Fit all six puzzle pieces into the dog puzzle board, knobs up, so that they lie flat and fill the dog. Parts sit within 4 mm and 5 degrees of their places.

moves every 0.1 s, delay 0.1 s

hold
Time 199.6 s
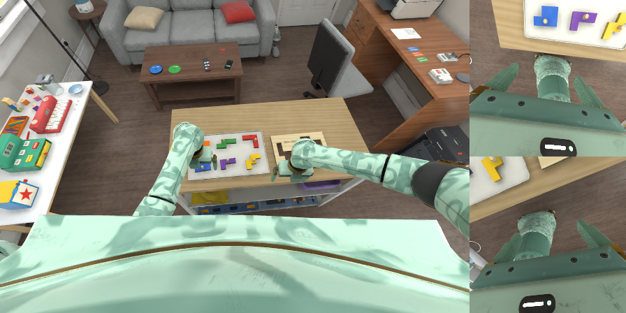C563 R555685317500600500600500500110e601590279 L467675327500600500600500500110e451613257 E501562

Le495500501
Le488500503
Le484500504
hold
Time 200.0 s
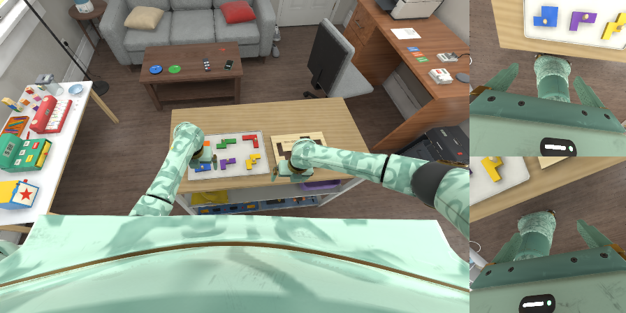C563 R555685318500600500600500500110e601590279 L467675327500600500600500500110e447613258 E501562

hold
hold
hold
B500500504
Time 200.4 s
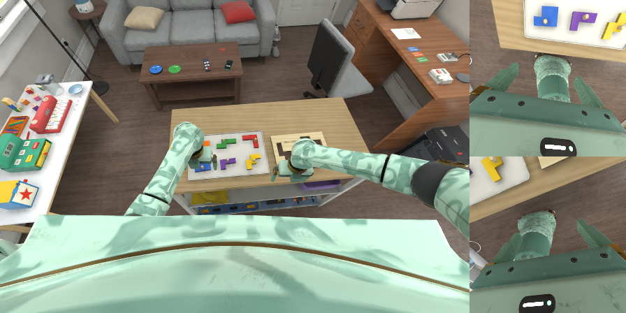C563 R555685318500600500600500500110e601590279 L467675327500600500600500500110e447613258 E501562

B501500513
B501501525
B501502537
B502502547
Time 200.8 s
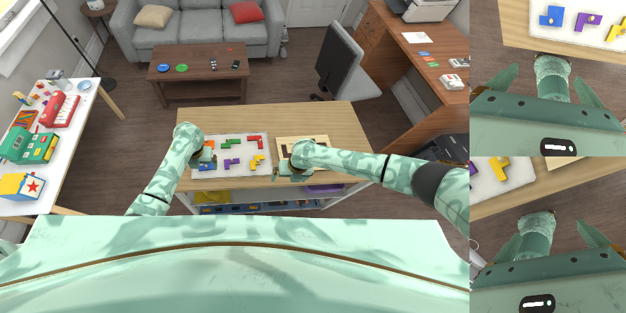C563 R554685318500600500600500500110e602590278 L467675327500600500600500500110e447613259 E501562

B502502557
B502502565
B503503572
B503503575
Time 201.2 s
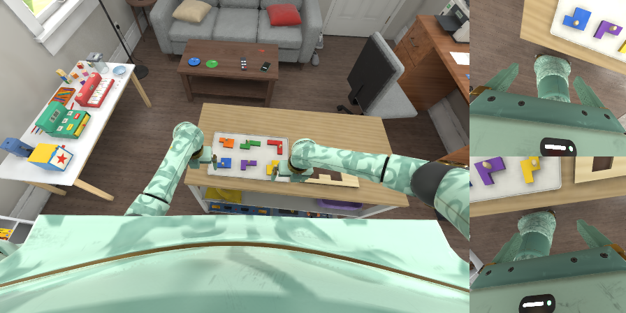C563 R555685318500600500600500499110e601590280 L467675327500600500600500500110e447613258 E501562

B503503579
B503503579
R500499499 B503503577
L500499499 B503503573
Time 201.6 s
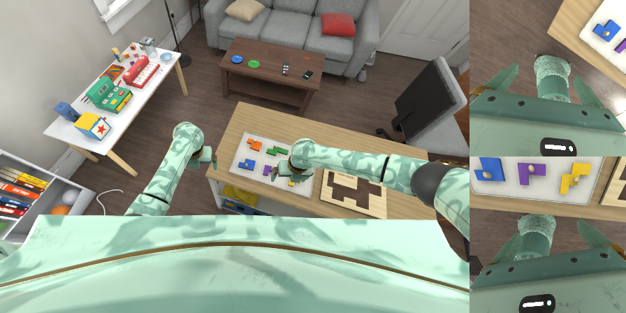C563 R555685317500600500600500499110e603590276 L467675327500600500600500500110e448613259 E501562

B502503568
B502502561
B502502552
B502502542
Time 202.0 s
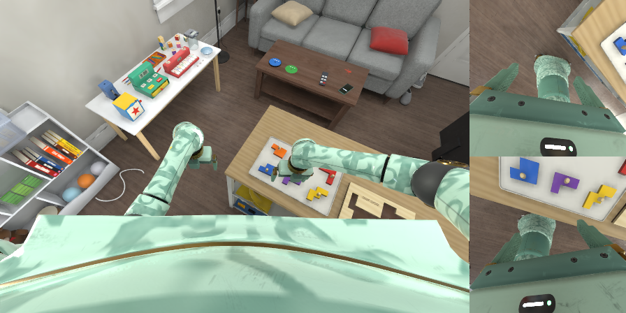C563 R555685317500600500600500499110e602590279 L467675327500600500600500500110e447613258 E501562

B501501531
B501500519
hold
hold
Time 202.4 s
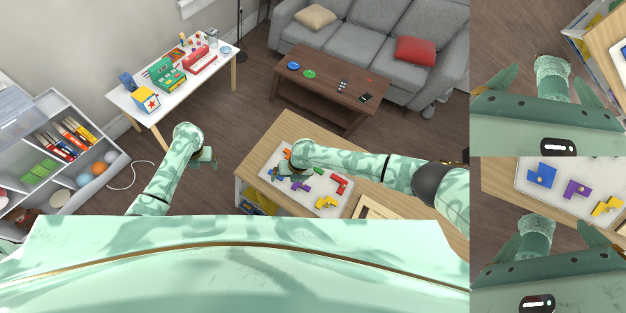C563 R555685317500600500600500499110e602590279 L467675327500600500600500500110e447613258 E501562

hold
hold
hold
Le492500503
Le479498508
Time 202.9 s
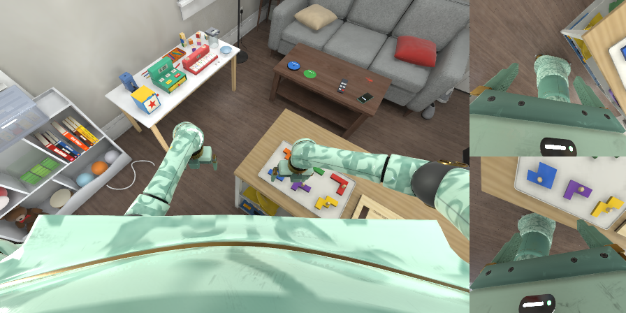C563 R555685317500600500600500500110e602590279 L467675327500600500600500500110e446613259 E501562

Le471496512
Le469493515
L499500500e470491517
Le471489518
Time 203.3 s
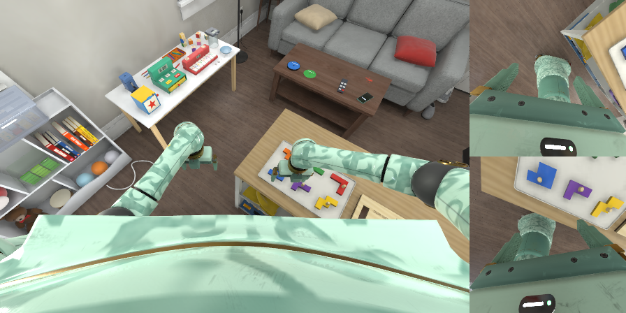C563 R555685317500600500600500499110e602590279 L468675327500600501600500499110e436611263 E501562

Le473487519
Le475485520
L499500500e481486517
Le489492510
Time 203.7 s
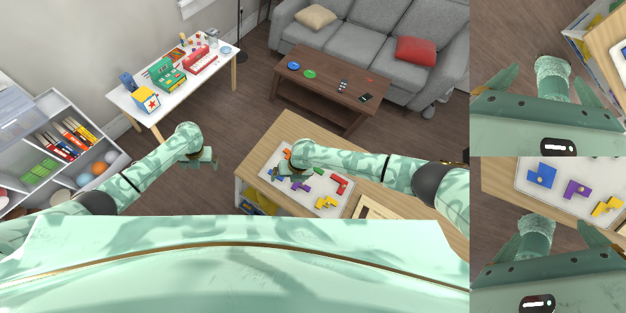C563 R555685317500600500600500499110e601590279 L468675327500600500600500500110e425606271 E501562

hold
L500499499
hold
hold
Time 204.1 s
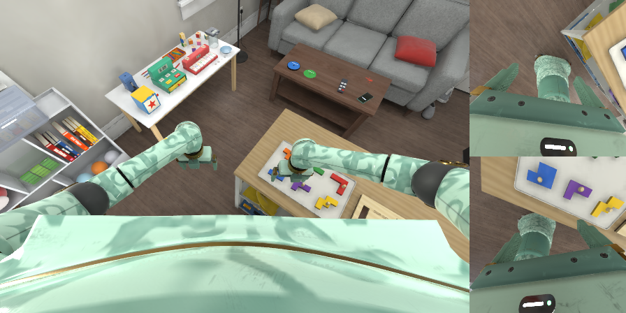C563 R555685317500600500600500499110e602589279 L467675327500600500600500500110e422604273 E501562

hold
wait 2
Re503503500 Le498505500
hold
Re505505501 L500499500e497508500
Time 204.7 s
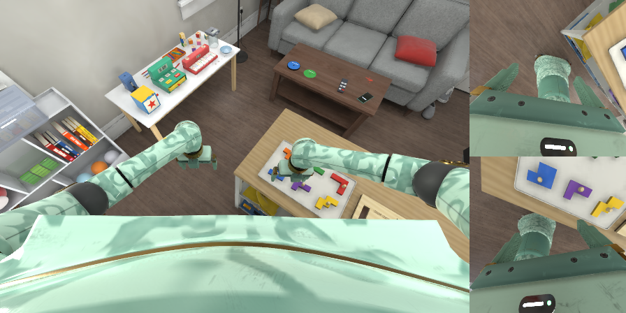C563 R555683317500600500600500500110e602589279 L467674327500600500600500500110e422604273 E501562

R500498500e505505501 Le497509501
Re506507501 Le496510501
Re506506501 Le496510501
Re506507501 Le497511501
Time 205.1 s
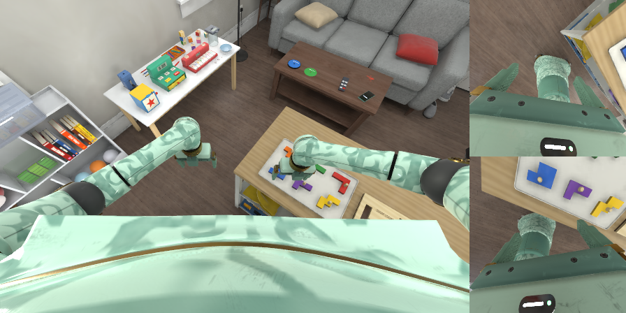C563 R555679317500600500600500500110e604587280 L467669327500600500600500499110e421603273 E501562

Re506508501 Le496512501
Re506509501 Le496513502
Re507509502 Le496514502
Re507509502 Le496515503
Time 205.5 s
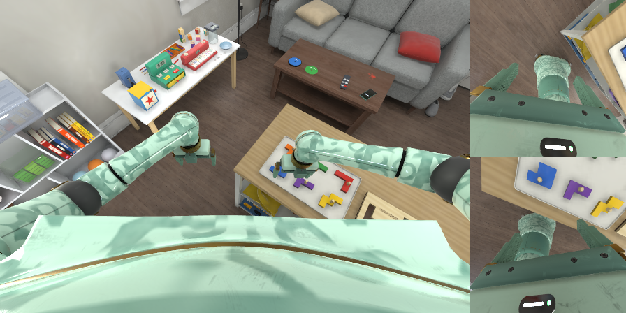C563 R555672317500600500600500499110e608584280 L467662327500600500600500499110e419602274 E501562

Re507510502 Le496516504
Re507511502 Le496516504
Re507511502 Le496516505
Re507511502 L500499500e496516506
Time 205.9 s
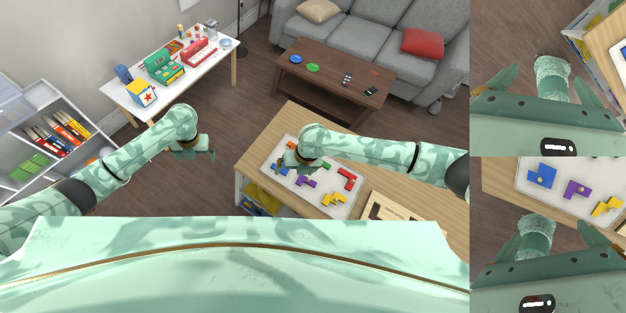C563 R555663317500600500600500500110e611580280 L467654326500600500600500499110e417601275 E501562

R500499499e507512503 Le496516507
Re506512503 Le495516507
Re506512503 Le495515508
Re505512503 Le495514508
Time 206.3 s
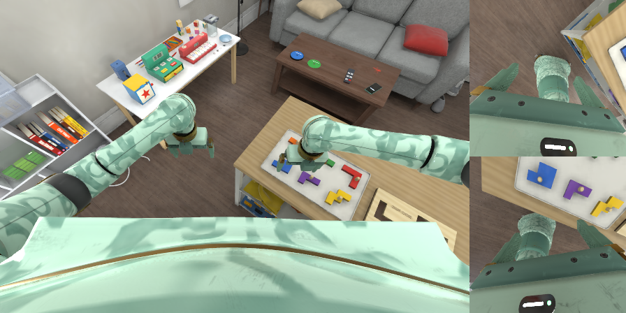C563 R555655316500600500600500499110e613576280 L467645326500600500600500499110e415598276 E501562

Re505511504 Le496513509
Re505511504 Le495512510
Re505512504 Le495512511
R499500499e505512504 Le494511511
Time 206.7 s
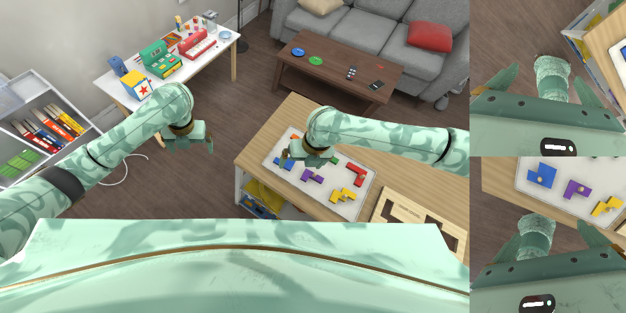C563 R555645315500600500600500500110e616572281 L467635325500600500600500499110e412595280 E501562

Re504511504 Le494510512
Re504511504 Le494509513
Re504511505 Le493508513
Re504511505 Le493507514
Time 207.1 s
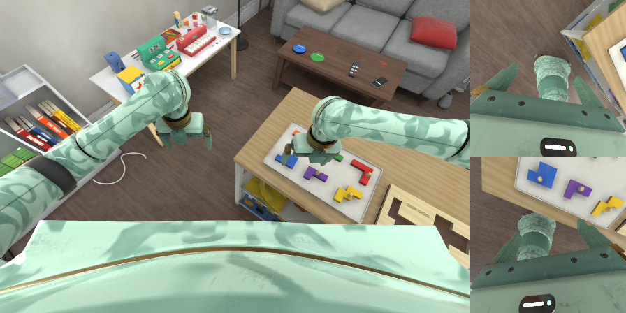C563 R555636313500600500600500500110e618567281 L467626323500600500600500499110e410590284 E501562

Re504511505 Le493506514
Re503511505 Le493505514
Re503511505 L500500500e494504514
Re503511505 Le494504514
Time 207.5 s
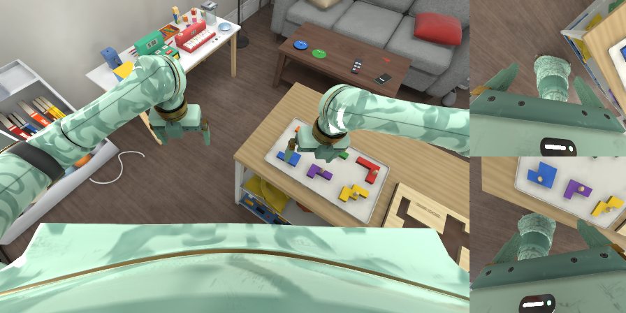C563 R555628312500600500600500500110e620563281 L467618322500600500600500499110e407584287 E501562

Re503510505 Le494503514
Re503510506 Le494503513
R500501499e503510506 Le495503513
Re502510506 Le495503513
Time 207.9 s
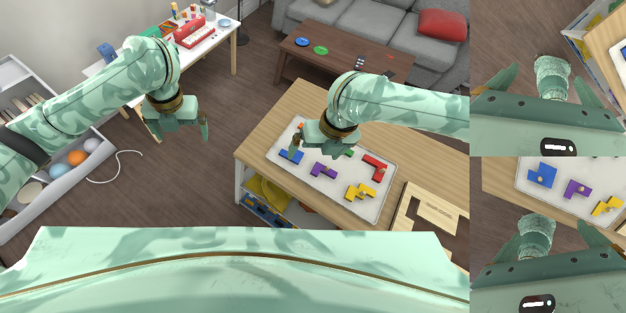C563 R555619310500600500600500500110e621558281 L467609319500600500600500499110e405576291 E501562

Re502510506 Le496503512
Re502508505 L500500500e497502510
Re501506505 Le497501508
Re501506504 Le498502507
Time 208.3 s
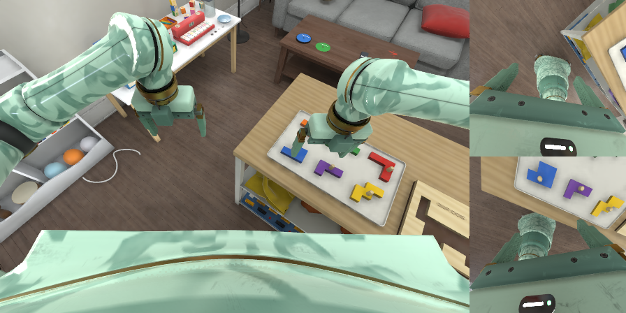C563 R555611307500600500600500500110e622554281 L467601317500600500600500499110e403569293 E501562

R499501499499500500500e501506504 Le498502506
Re501505504 Le498501505
Re501504503 Le498501505
hold
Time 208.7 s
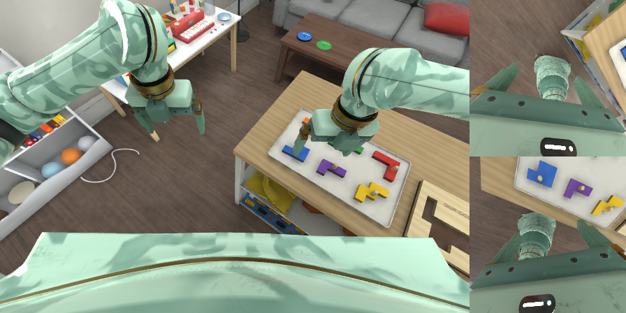C563 R554606306500600500600500500110e623552281 L467596315500600500600500499110e402565295 E501562

Re501502501 Le499501503
L500501500
hold
L500500500
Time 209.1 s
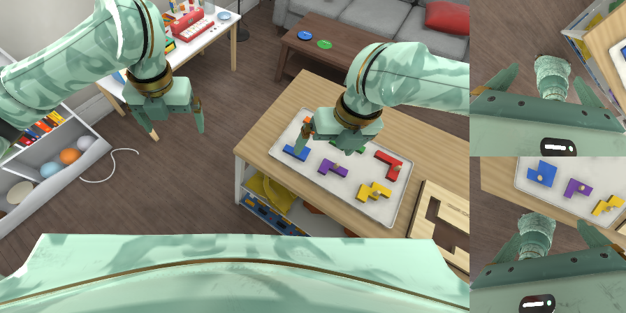C563 R554605305500600499600500499110e623551281 L467595315500600500600500499110e402564295 E501562

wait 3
E496500
E477500
E446500
E412500
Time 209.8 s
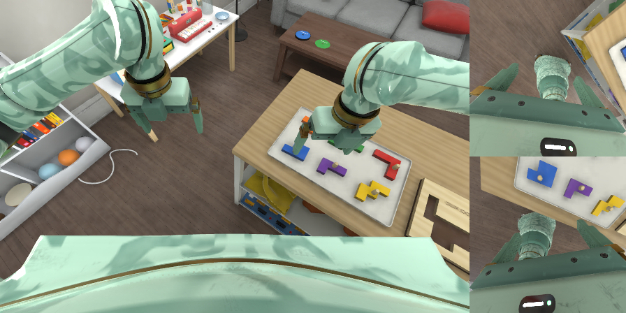C563 R553605306500600499600500502110e622551284 L465595314500600500600500501110e401564293 E499562

E388500
E379500
E389500
E416500
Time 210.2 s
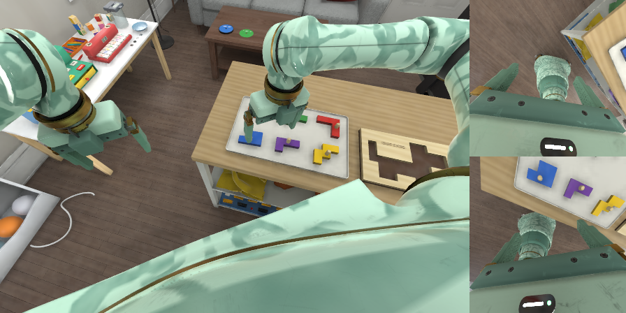C563 R519605320500600500591500542110e591551328 L436595292500600500591500542110e385564246 E475562

hold
hold
hold
hold
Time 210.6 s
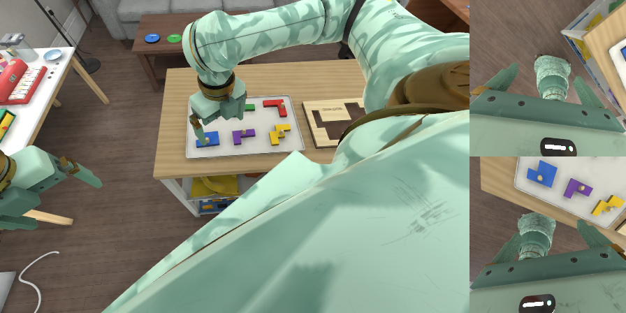C563 R493605321500600500575500566110e560551349 L422595271500600500575500566110e386564213 E459562

hold
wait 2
R496508505500506500460
R490519511500513500460
R482533520500521500460
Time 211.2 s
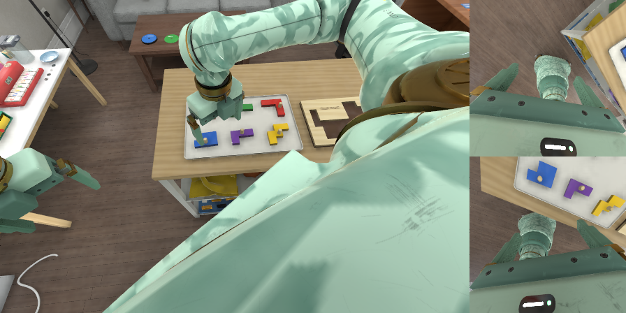C563 R492606322500600500577500564101e559552349 L421595270500600500575500566110e386564212 E459562

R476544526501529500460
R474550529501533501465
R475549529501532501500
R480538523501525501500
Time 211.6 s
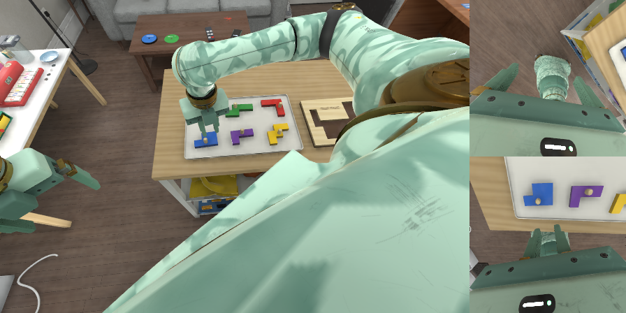C563 R481626334501600499597499525026e550563347 L421595270500600500575500566110e386564212 E459562

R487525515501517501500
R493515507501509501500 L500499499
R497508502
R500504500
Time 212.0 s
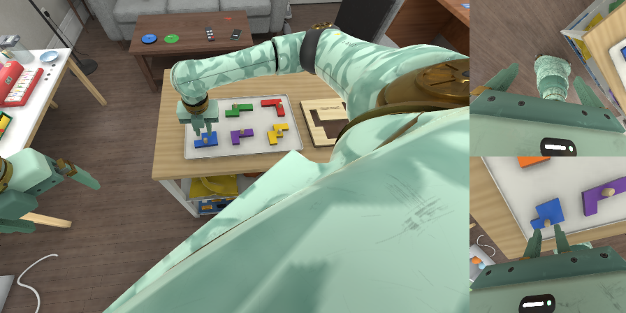C563 R476636339501600500600499503026e547567346 L421595270500600500575500566110e386564212 E459562

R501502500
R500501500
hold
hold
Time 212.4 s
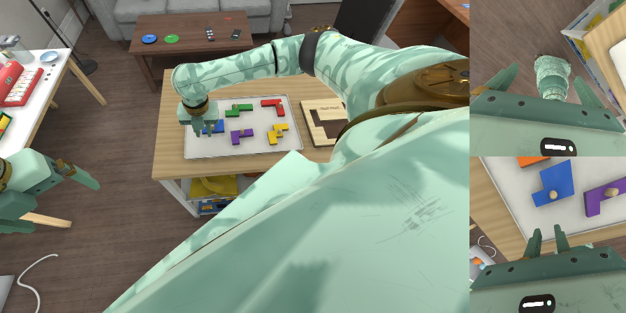C563 R476637339500600500600500503026e547567345 L421595270500600500575500566110e386564212 E459562

hold
R506500514
R511502527
R513507532
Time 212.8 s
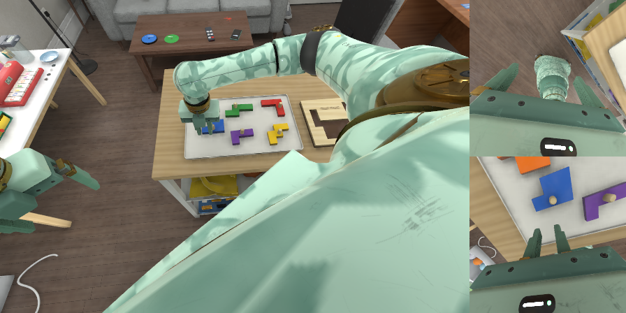C563 R479638345500600500600500503026e549567346 L421595270500600500575500566110e386564212 E459562

R512512530
R508514519
R503514506
R500512500
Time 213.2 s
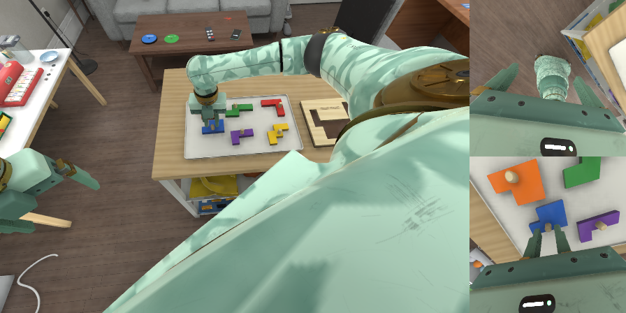C563 R482644354501600500600499503026e551568345 L421595270500600500575500566110e386564212 E459562

R500511499
R500508500
R500505500
R500502499
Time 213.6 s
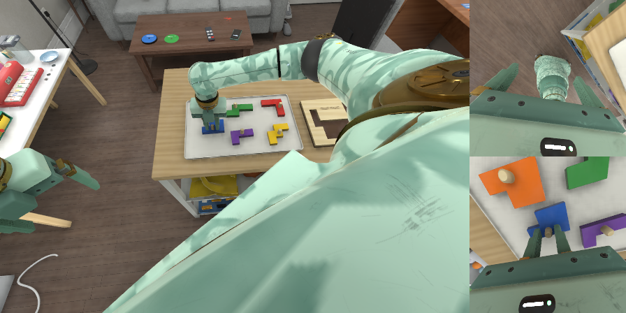C563 R482647353501600500600499503026e550570344 L421595270500600500575500566110e386564212 E459562

hold
hold
R501500500500500500474
hold
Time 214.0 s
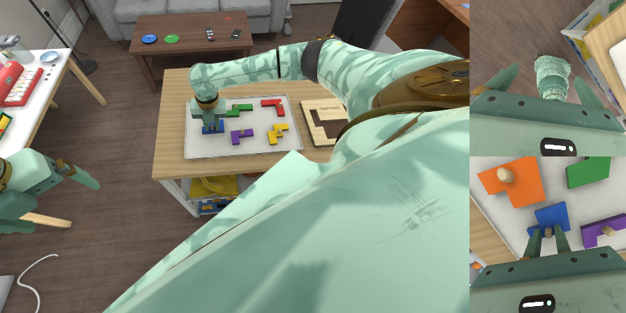C563 R482648353500600500600500503013e550570344 L421595270500600500575500566110e386564212 E459562

hold
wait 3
R500495500
R500489500
R500481499
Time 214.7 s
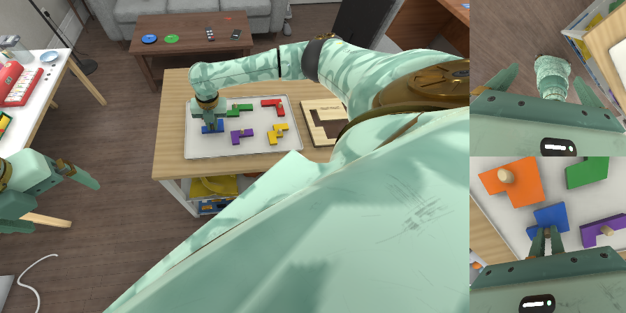C563 R482646353500600500600500503013e550570344 L421595270500600500575500566110e386564212 E459562

R501477499500499500500
R509477499500493500500
R519480500500486500500
R532485500499475500500
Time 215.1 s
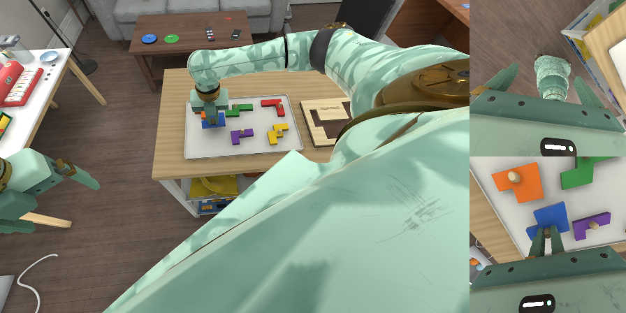C563 R486636353500600501599500514013e556565346 L421595270500600500575500566110e386564212 E459562

R544490500499466500500
R552495501500460500500
R555499501500457500500
R555500500500456499500
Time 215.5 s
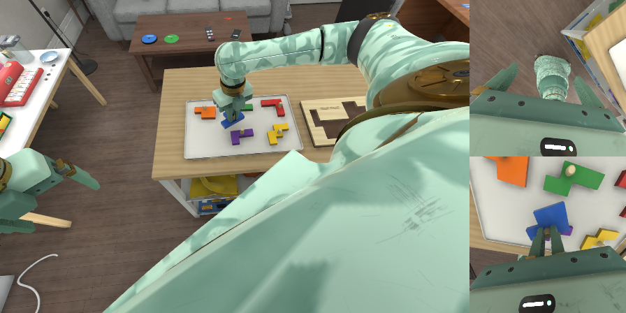C563 R506634354499600500576500565013e576559343 L421595270500600500575500566110e386564212 E459562

R555500500500456499500
R556500500500456500500
R555500501500457500500
R555500501500456500500
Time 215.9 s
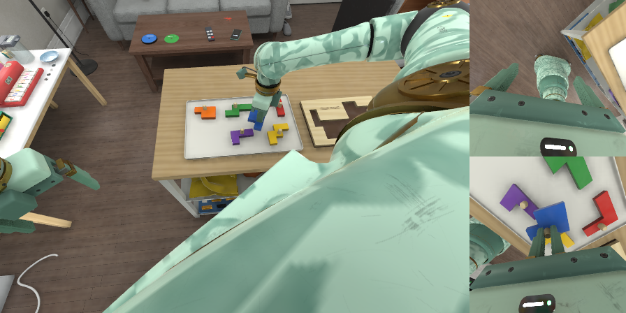C563 R530634354500600500521500598013e594550335 L421595270500600500575500566110e386564212 E459562

R555500501500455499500
R555499500500456499500
R555499500500457500500
R556500501501456500500
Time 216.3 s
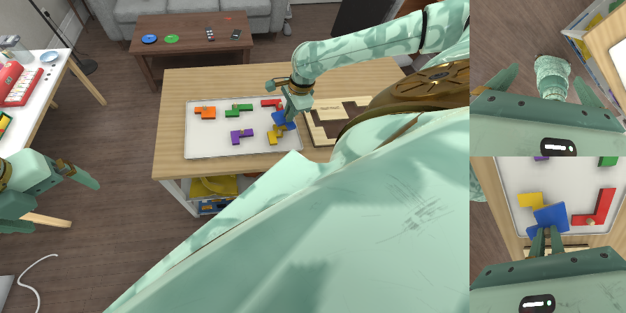C563 R554634355500600499457501590013e606537326 L421595270500600500575500566110e386564212 E459562

R555500501501456500500e517475478
R556500501500456500500e514479479
R555499501500456500500e511482481
R554501500501457499500e509487483
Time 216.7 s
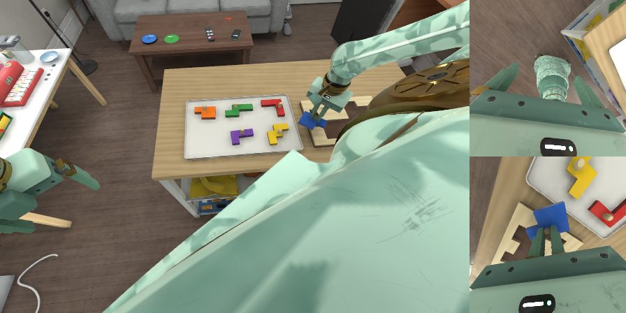C563 R577634355500600500411500546013e612528317 L421595270500600500575500566110e386564212 E459562

R549501500501460499500
R537503500500470500500
R525504500500480500500
R513508500500489500500 L500500500
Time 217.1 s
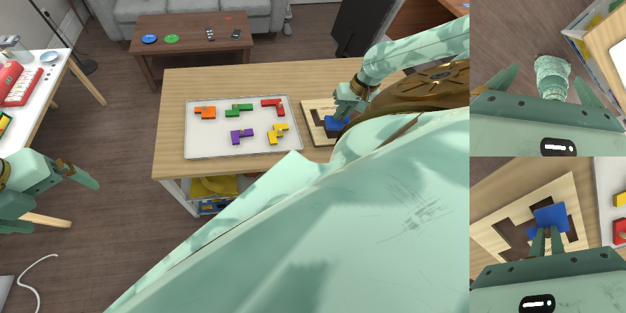C563 R594635355500600500400500503013e614525312 L421595270500600500575500566110e386563212 E459562

R504510500
R500509500
R500507500
R500505500
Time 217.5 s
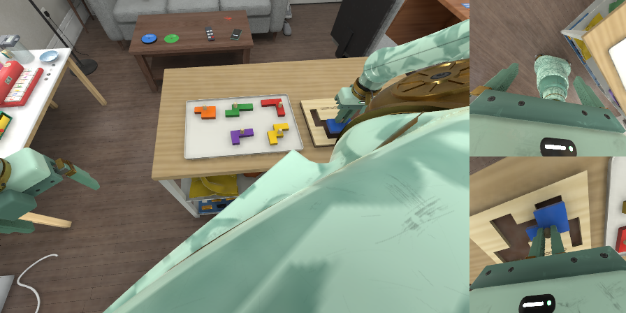C563 R595639355500600500400500499013e614527314 L421595270500600500575500566110e386563212 E459562

R500503500
hold
R500499499500499500500
R500499499
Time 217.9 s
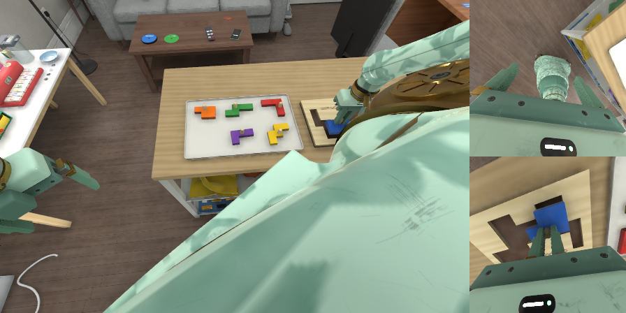C563 R595640355500600500400500499013e613528315 L421595270500600500575500566110e386563212 E459562

hold
hold
R499501497500499500500
R499503495
R500504496500499500500
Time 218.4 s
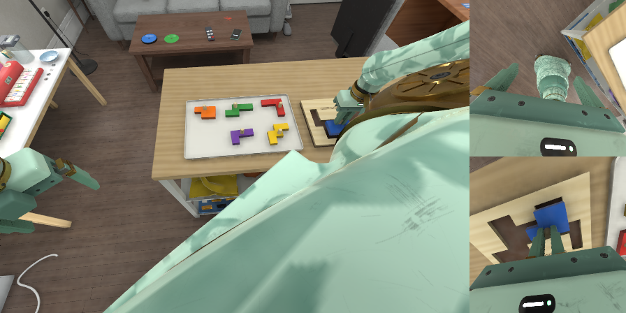C563 R595640355500600500400500497013e613528315 L421595270500600500575500566110e386563212 E459562

R500504498
R500505500
R500506500
R500507499
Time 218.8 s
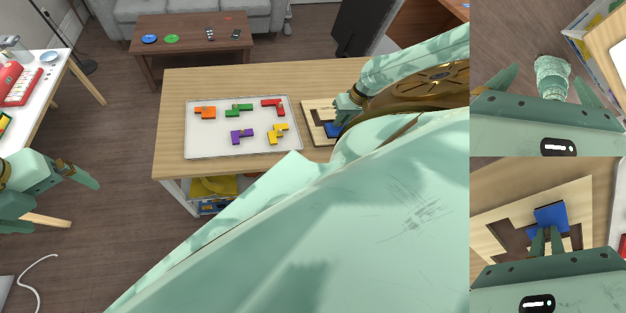C563 R595643354500600500400500497013e613529315 L421595270500600500575500566110e386563212 E459562

R500507499
R500506499
R500505499
hold
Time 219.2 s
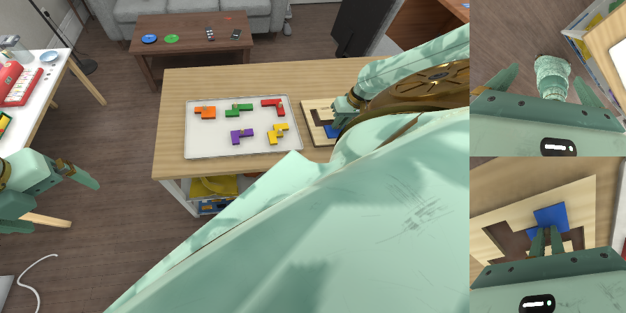C563 R595646354500600500400500497013e612531317 L421595270500600500575500566110e386563212 E459562

hold
R500501500500499500513
hold
hold
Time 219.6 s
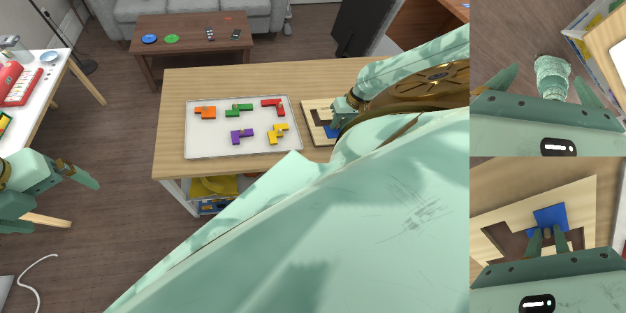C563 R595646354500600500400500496025e612531317 L421595270500600500575500566110e386563212 E459562

hold
R501500500
R501496499
R501491499
R500486500
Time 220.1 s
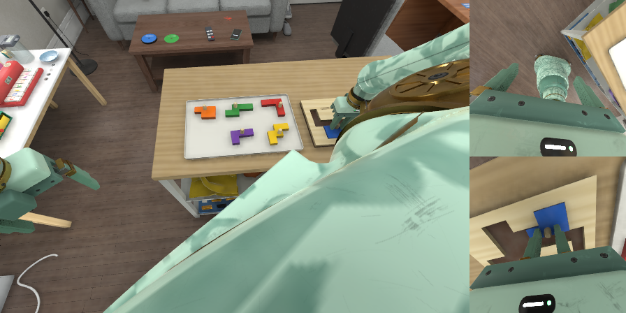C563 R595644354500600500400500496026e612530316 L421595270500600500575500566110e386563212 E459562

R498482500
R489480499
R477480498
R460485497
